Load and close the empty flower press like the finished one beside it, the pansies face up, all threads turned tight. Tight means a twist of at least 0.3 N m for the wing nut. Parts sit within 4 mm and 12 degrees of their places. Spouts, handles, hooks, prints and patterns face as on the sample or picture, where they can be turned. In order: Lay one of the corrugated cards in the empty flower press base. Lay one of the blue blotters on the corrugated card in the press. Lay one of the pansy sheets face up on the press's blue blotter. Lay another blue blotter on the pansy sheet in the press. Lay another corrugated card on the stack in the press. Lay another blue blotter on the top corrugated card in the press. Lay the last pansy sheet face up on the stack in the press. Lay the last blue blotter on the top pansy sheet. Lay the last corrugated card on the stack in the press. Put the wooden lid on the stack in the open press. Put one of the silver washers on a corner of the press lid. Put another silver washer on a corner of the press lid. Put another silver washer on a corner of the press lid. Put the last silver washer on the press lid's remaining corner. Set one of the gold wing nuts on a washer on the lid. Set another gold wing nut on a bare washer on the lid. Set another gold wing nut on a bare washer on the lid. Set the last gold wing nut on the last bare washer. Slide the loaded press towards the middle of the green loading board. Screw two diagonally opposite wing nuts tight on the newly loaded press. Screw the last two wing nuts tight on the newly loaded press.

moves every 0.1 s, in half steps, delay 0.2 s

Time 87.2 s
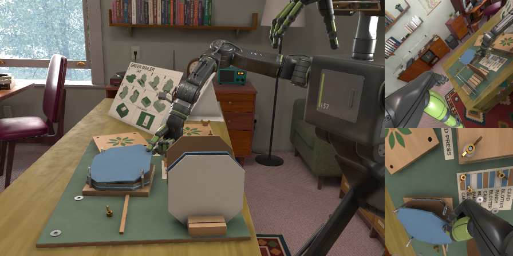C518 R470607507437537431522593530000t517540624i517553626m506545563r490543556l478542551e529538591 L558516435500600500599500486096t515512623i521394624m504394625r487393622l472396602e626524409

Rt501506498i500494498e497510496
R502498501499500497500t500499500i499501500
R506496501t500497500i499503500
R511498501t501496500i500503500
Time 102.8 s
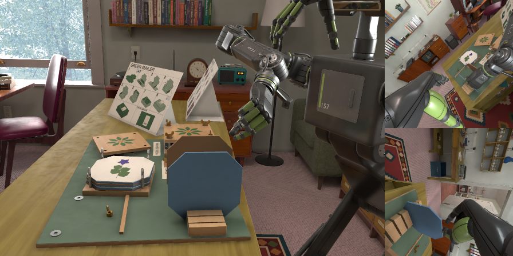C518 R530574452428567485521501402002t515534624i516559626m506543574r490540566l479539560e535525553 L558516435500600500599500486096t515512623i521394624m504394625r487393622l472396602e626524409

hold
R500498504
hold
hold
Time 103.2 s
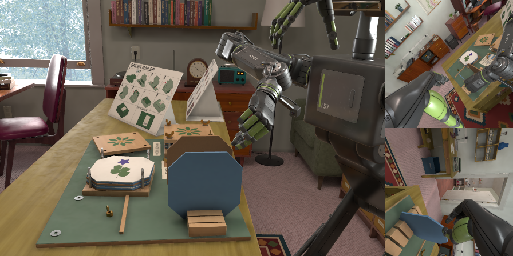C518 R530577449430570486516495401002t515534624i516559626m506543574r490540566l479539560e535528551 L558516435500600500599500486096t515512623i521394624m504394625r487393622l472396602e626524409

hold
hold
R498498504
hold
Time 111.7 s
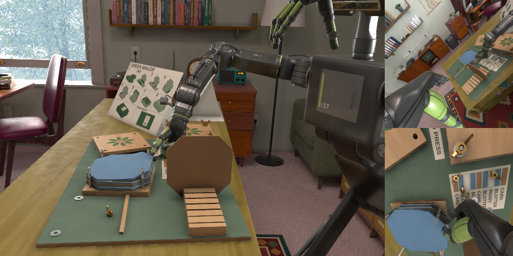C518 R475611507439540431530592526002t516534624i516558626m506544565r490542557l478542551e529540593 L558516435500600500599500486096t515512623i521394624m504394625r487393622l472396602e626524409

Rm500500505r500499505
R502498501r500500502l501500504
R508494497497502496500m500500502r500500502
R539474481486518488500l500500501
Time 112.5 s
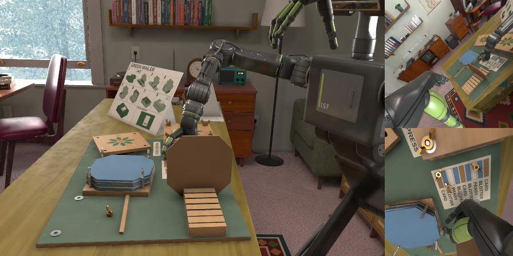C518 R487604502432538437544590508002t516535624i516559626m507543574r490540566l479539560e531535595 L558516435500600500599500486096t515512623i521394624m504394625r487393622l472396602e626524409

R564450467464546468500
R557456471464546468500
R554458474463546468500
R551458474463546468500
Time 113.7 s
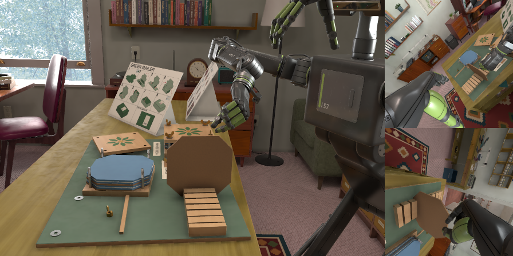C518 R522576485424562480536514408002t516535624i516559626m507543574r490540566l479539560e529536587 L558516435500600500599500486096t515512623i521394624m504394625r487393622l472396602e626524409

R506520479484520487500e493522470
R496520487494510495500e496512482
hold
hold
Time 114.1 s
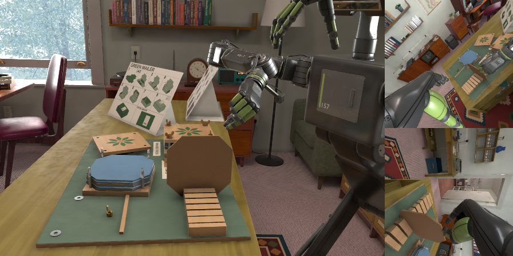C518 R527576480429569485516496401002t516535624i516559626m507543574r490540566l479539560e528539581 L558516435500600500599500486096t515512623i521394624m504394625r487393622l472396602e626524409

R503498504
hold
hold
R501500503
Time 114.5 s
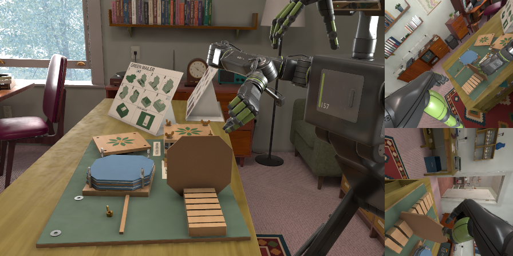C518 R527577479430570486515495401002t516535624i516559626m507543574r490540566l479539560e528539580 L558516435500600500599500486096t515512623i521394624m504394625r487393622l472396602e626524409

hold
hold
R501498503
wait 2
R487510500498500499500
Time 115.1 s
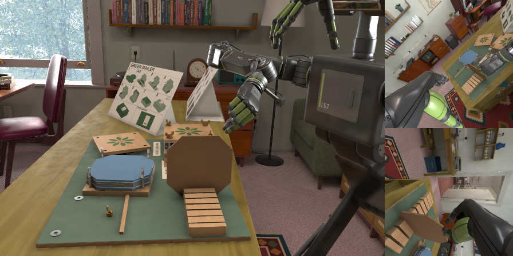C518 R527577479430570486515495401002t516535624i516559626m507543574r490540566l479539560e528539580 L558516435500600500599500486096t515512623i521394624m504394625r487393622l472396602e626524409

R475524496
R471528496
R477522497500500500500t500504500i501494500
R487514500
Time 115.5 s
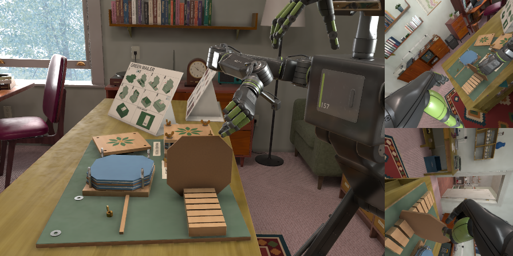C518 R523581478430570485515494401002t516535624i516559626m507543574r490540566l479539560e527541581 L558516435500600500599500486096t515512623i521394624m504394625r487393622l472396602e626524409

R495504502i501493499
Rt499500500i500496499
Rt500508497i501490496m500500499r500500499l500500499
Rt501518493i503482492m500500497r500500497l500500497
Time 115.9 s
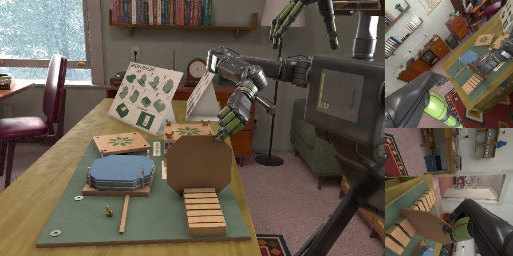C518 R520583478430570485515494401000t516537624i516554626m507543574r490540566l479539560e527544581 L558516435500600500599500486096t515512623i521394624m504394625r487393622l472396602e626524409

Rt503524490i505477489l501500497
R502494501m500500497r500500497
R497472501501500503500m500500497r500500497l501501497
R493446501499500506500m500500497
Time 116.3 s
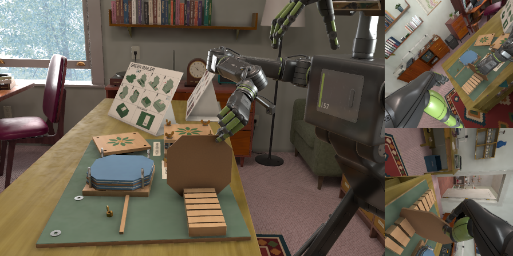C518 R520583478430570485515494401000t516538624i516552625m507543571r490540563l479539557e527544581 L558516435500600500599500486096t515512623i521394624m504394625r487393622l472396602e626524409

R488434501498500508500m500500497r500500497l500500498
R483436503499500511500m500500497r500500497l500500498e507462504
R464438500499500515500
R444444496499500520500m500500497r500501498l500501498
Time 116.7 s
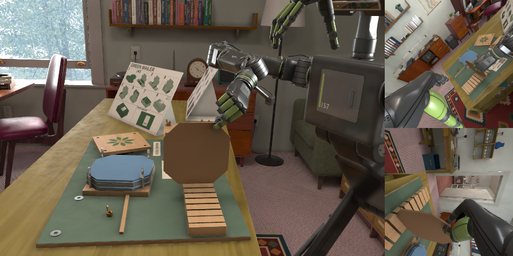C518 R517571478426566485516495401000t515539624i516552625m507543567r490540559l479539554e528537582 L558516435500600500599500486096t515512623i521394624m504394625r487393622l472396602e626524409

R422458494497500523500
R409472494498500526500
R408484500503496529500m500501498r499501499l500501499
R419492506510490530500e501500507
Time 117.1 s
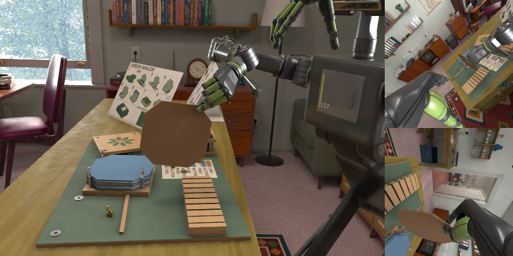C518 R501561476416553484516496401000t515539624i516552625m507544564r491541558l479540552e529535582 L558516435500600500599500486096t515512623i521394624m504394625r487393622l472396602e626524409

R444502514519484528500e504488513
R465508520526478524500r500501499e506482514
R478514525529478522500e507478517
R485518526530478520500
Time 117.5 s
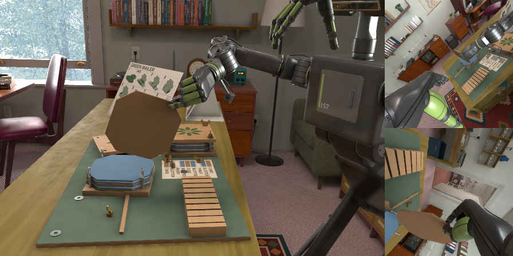C518 R487561477410539481525510404000t515539624i516552625m507545563r490542557l478541551e529534584 L558516435500600500599500486096t515512623i521394624m504394625r487393622l472396602e626524409

R489518526533478519500
R489518526534478517500
R489518526534478517500
R488518528533478519500
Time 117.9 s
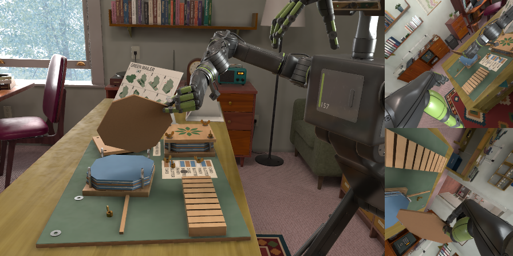C518 R483566483408530473538540416000t515539624i516552625m507545563r490542556l478541551e531527588 L558516435500600500599500486096t515512623i521394624m504394625r487393622l472396602e626524409

R488518528533476519500
R491518527532478516500
R489516526534478517500
R489518526533478519500
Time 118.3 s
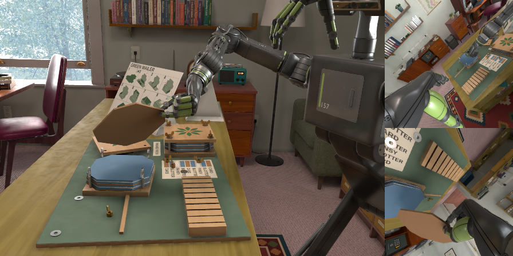C518 R481570488410525464543563436000t515539624i516552625m507545563r490542556l478541551e533523589 L558516435500600500599500486096t515512623i521394624m504394625r487393622l472396602e626524409

R489516526533478519500e505490498
R488518528533478519500t504523490i504478490r500501499e504492497
R489516526533478519500e501496498
R489516526534478517500
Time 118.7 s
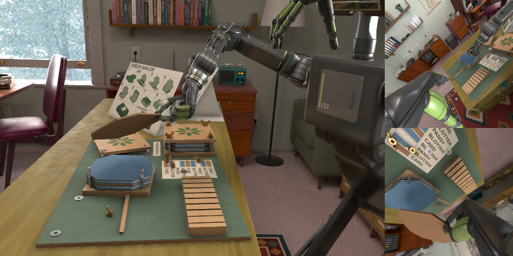C518 R478573492413523456542580458000t515539624i516552625m507545563r490542556l478541551e534521590 L558516435500600500599500486096t515512623i521394624m504394625r487393622l472396602e626524409

R487516525534478517500e494516504
R487516525531476518500e493520505
R486518527533478519500
R488516528533478519500
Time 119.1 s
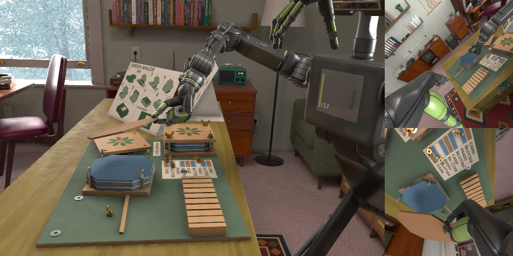C518 R475578498419523446534593489000t515539624i517552626m507545563r490543556l478541551e533523591 L558516435500600500599500486096t515512623i521394624m504394625r487393622l472396602e626524409

R490514524533478519500e495514502
R487516525533478519500e494518504
R487518525531478518500
R487520525531480518500
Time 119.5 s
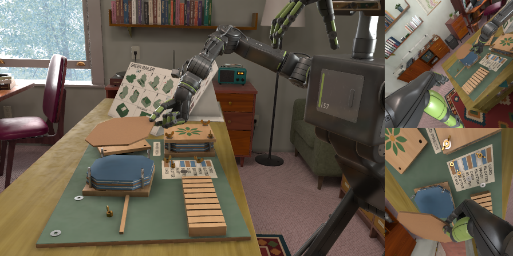C518 R473582502424526440522597514000t515539624i517552626m507545563r490543556l478541551e533524591 L558515435500600500599500486096t515512623i521394624m504394625r487393622l472396602e626524409

R493532519525484513500t505522490e495516497
R496540512516490508500e489532499
R498528508507496504500
hold
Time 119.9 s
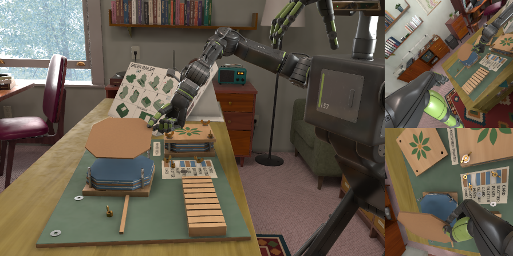C518 R470588506430531435508593536000t516539624i517553626m507545563r490543556l478541551e532526591 L558516435500600500599500486096t515512623i521394624m504394625r487393622l472396602e626524409

R502498501499500502500
hold
R503498499500500500500
hold
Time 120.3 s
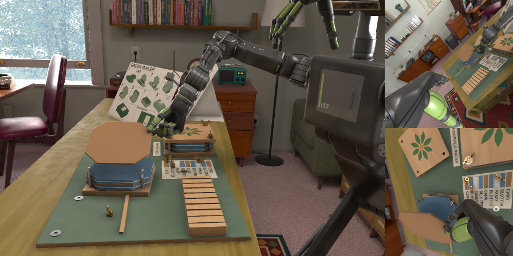C518 R470591507430531435506592538000t516539623i517553626m507545563r490543556l478541551e531529592 L558516435500600500599500486096t515512623i521394624m504394625r487393622l472396602e626524409

hold
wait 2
R504496502
hold
R502496501
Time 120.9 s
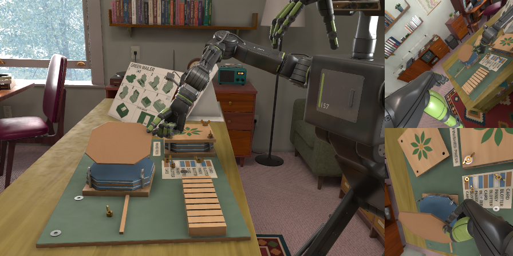C518 R470591507430531435506592538000t516539623i517553626m507545563r490543556l478541551e531529591 L558516435500600500599500486096t515512623i521394624m504394625r487393622l472396602e626524409

hold
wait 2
R502524501499502497500
R503550499497506496500
R502556501496506494500
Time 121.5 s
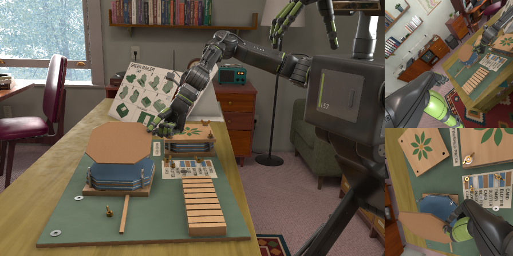C518 R470593507430531436507592538000t516539623i517553626m507545563r490543556l478541551e531530591 L558516435500600500599500486096t515512623i521394624m504394625r487393622l472396602e626524409

R500544500494502490500
R499534502492502485500
R500528504490502479500
R500524504489502477500
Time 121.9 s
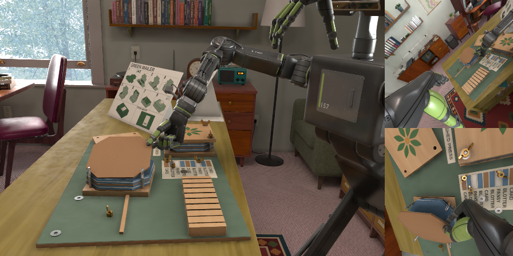C518 R470603506431534436514593534000t516539623i517553626m507545563r490543556l478541551e530535590 L558516435500600500599500486096t515512623i521394624m504394625r487393622l472396602e626524409

R500522504489504478500t504517493i502483492
R501512503494502486500t501505498i500494498
R504500502t499498500i497501500
R507496499t497496500i493503499
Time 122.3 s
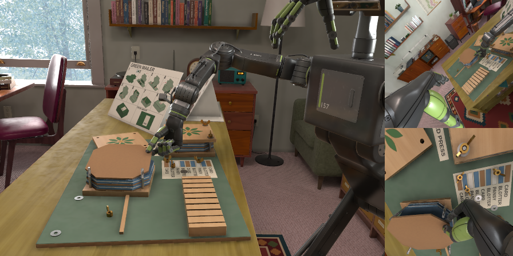C518 R470608507435539435529592527000t518540623i524553626m507545563r490543556l478541551e529540591 L558516435500600500599500486096t515512623i521394624m504394625r487393622l472396602e626524409

R513498500t499496500i498503499
R520502501t500497500
R523504503t500499500
R530504502t500501500e503490504
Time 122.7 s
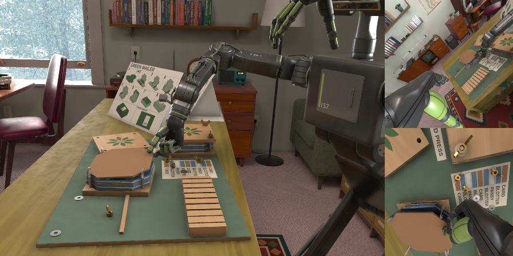C518 R471608507435540435530591527000t516536623i517557625m507545563r490543556l478541551e529540591 L558516435500600500599500486096t515512623i521394624m504394625r487393622l472396602e626524409

R533504501i500501500m500500501r500500501
R524502501i499502500m500500502r500499501l500499501
Rt500500501m500498504r500499502l501498503
R502498501t499499501i499501500m500499506r500498506l500498505
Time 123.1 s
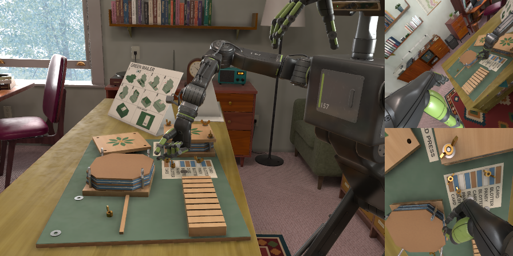C518 R478610507435540435530592527001t516536623i517558625m507544564r490543556l478541551e530538593 L558516435500600500599500486096t515512623i521394624m504394625r487393622l472396602e626524409

Rm500500504r500499504
R504492500t499499500m500500503l500500502 Lt500495501i500505501m500506500r500506500l500504502
R511454501m500500502r500500502l501500502 Lt500489501i500512501m500512500r500512500l500509505
R515418501496506498500t500493500i499506500m500500502 Lt500487501i500514501m500512500r500512500
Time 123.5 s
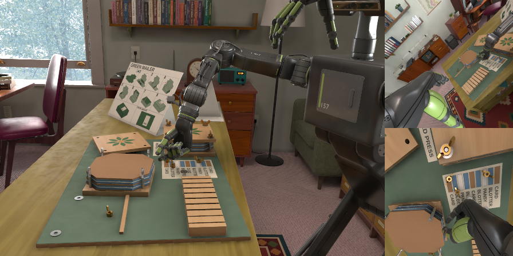C518 R478610507435540435530591527002t515535624i516560625m507543569r490541561l478539556e530538593 L558516435500600500599500486096t515512623i521395624m504394625r487393622l472396602e626524409

R512428499482530491500t500482500i499518500m500500502r500500502 Lt500487500i500511500m500512500r500512500l501506503
R504458497467556481500t500476500i499524500m500500502r500500502l500500502e503488499 Lt500489500i500510500m500511500r500511500l501509503
R496472494458570476500m499500502e501492494 Lt500489500i500505500m500504500r500507500
R495476493458572476500m499500503r500500502l500500502 Lt500496500i500503500m500504500l500502501
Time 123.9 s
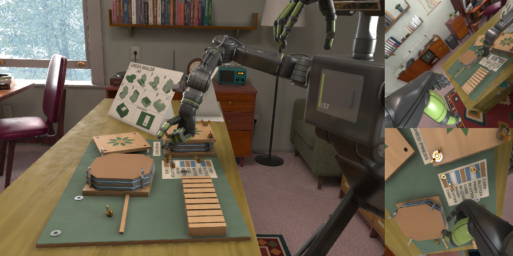C518 R479596507425538446540591508025t515519624i515576626m507543572r490541563l479539558e531533595 L558515435500600500599500486068t515495624i521412626m504411625r488411622l473407608e626524409

R496476494458572476500 Lt500487500i500506500m500504500r500502500l500502500
R498476495458572476500r500499501 Lt501474496i500514499m500509499
R498478495456572476500r500499501 Lt500503500i500499500m500501500r500501500
R498480495458572476500e497498485 Li500495500
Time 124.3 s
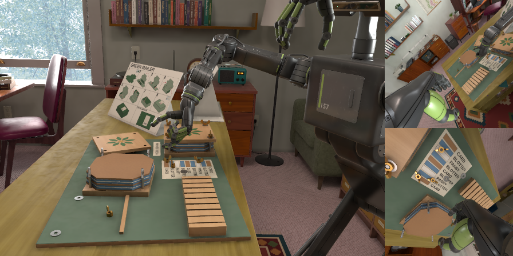C518 R477592507411541479546577457040t515509624i515584625m506543574r490541565l479539560e531533594 L558516435500600500599500486045t515479624i521421625m504417625r488415622l473413609e626524409

R496484494458572476500e496498482
R496482494456572476500e496502482
R496484495456572476500e497504485
R495482497458572476500
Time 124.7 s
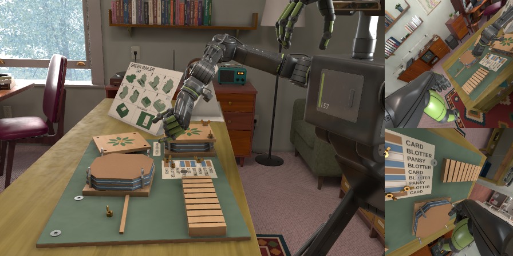C518 R476589507418556510523550417040t515509624i515584625m506543574r490540566l479539560e530533591 L558516435500600500599500486059t515490625i521416625m504416625r488415622l473413609e626524409

R494482499458572476500
R492484498456572476500
R492484498456572476500
R493482501458572476500e497498483
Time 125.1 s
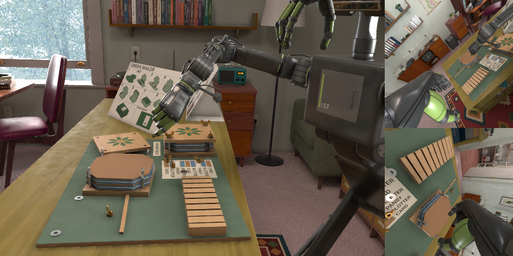C518 R476586507437573528486524404040t515509624i515584625m506543574r490540566l479539560e530533588 L558516435500600500599500486059t515490625i521416625m504416625r488415622l473413609e626524409

R492480503458572476500e498498486
R489478504458572476500e498498486
R489476504458570476500e499500488
R489472504458570476500e499498488
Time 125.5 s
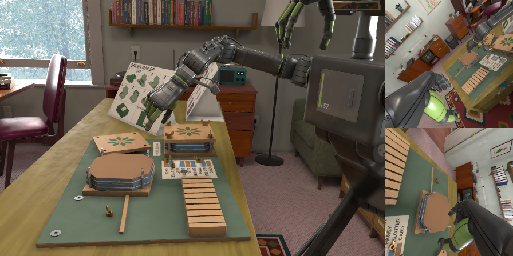C518 R475584507468591527439503420040t515509624i515584625m506543574r490540566l479539560e529534585 L558516435500600500599500486059t515490625i521416625m504416625r488415622l473413609e626524409

R489472508458572476500e499498488
R489470508462568478500
R494480504476542486500
R500490500491514495500
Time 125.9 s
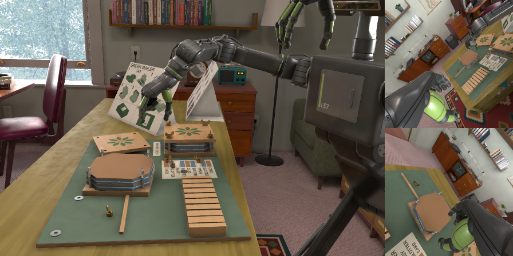C518 R472578507498600504405499468040t515509624i515584625m506543574r490540566l479539560e529533583 L558516435500600500599500486059t515490625i521416625m504416625r488415622l473413609e626524409

hold
hold
hold
Rt500498501i501503501m500500504r500500501
Rt500491501i502510501m500502520r500498512l501499504
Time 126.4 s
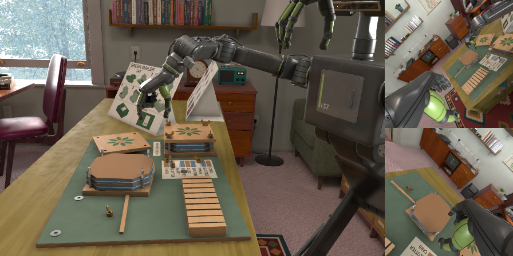C518 R472577507500600500403500474040t515509624i515584625m506543574r490540566l479539560e529533583 L558516435500600500599500486059t515490625i521416625m504416625r488415622l473413609e626524409

Rt500484500i505516500m498529544r498512540l501500525
Rt500482498i505516498m498555544r496546553l497524546
Ri504511498m499552527r496564540l492558539
Rm500537507r499554515l493559518
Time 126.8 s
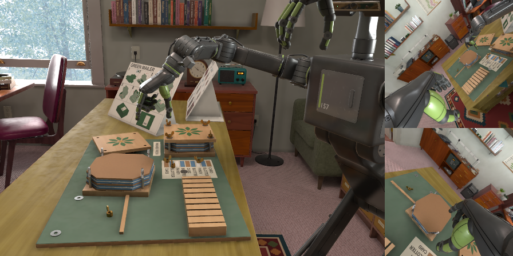C518 R472577507500600500403500474076t515494624i519601626m504568619r488551607l479540588e529533583 L558516435500600500599500486059t515490625i521416625m504416625r488415622l473413609e626524409

Rm500516500r501522500
Rr501510498l500514495
Rl500508496
Rm500501500
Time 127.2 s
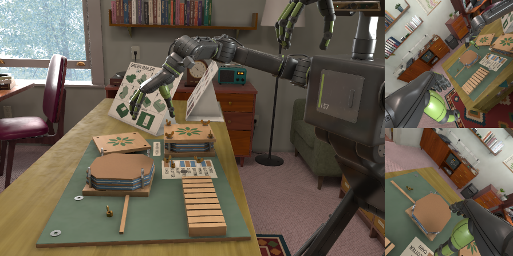C518 R472577507500600500403500474096t515488623i521606624m504605626r487602622l472598606e529533583 L558516435500600500599500486059t515490625i521416625m504416625r488415622l473413609e626524409

Rr500501500
hold
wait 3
B502499497
B508497485
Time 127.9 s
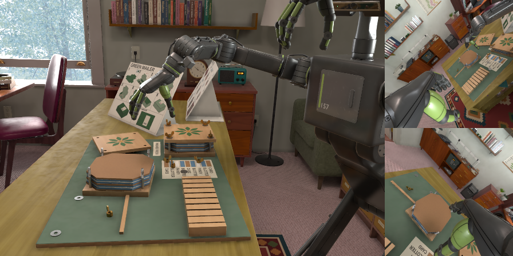C518 R472577507500600500403500474096t515488623i521606624m504606625r487607622l472604602e529533583 L558516435500600500599500486059t515490625i521416625m504416625r488415622l473413609e626524409

B516493469
B525488453
B531485441
B534483434
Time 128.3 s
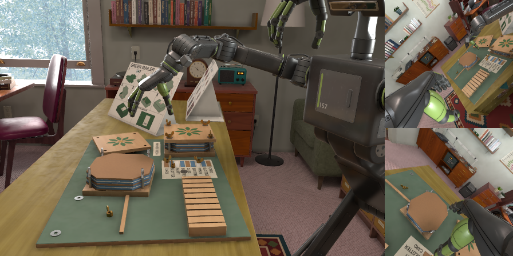C518 R467576516499600500402500480096t515488623i521606624m504606625r487607622l472604602e527533592 L549515440500600500598500480059t515490625i521416625m504416625r488415622l473413609e609524411

B535483433
B533484437
B528487446
B520490460
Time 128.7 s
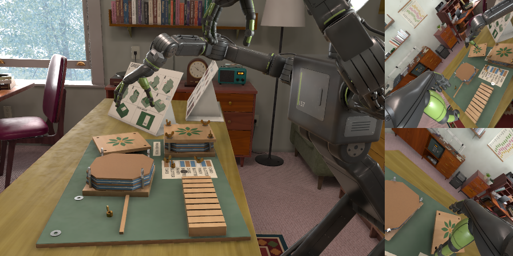C518 R451578547501600500400501497096t515488623i521606624m504606625r487607622l472604602e525533608 L517516458501600500593499464059t515490625i521416625m504416625r488415622l473413609e579524417

B512494476
hold
hold
hold
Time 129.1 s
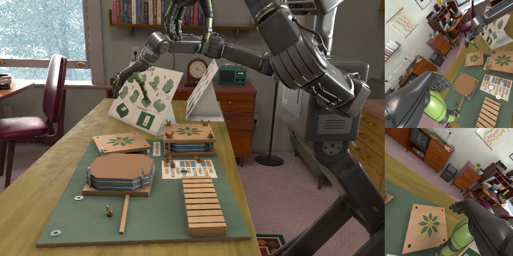C518 R444577572500600500401500510096t515488623i521606624m504606625r487607622l472604602e525533623 L499516475500600499588499452059t515490625i521416625m504416625r488415622l473413609e554524425

hold
hold
hold
hold
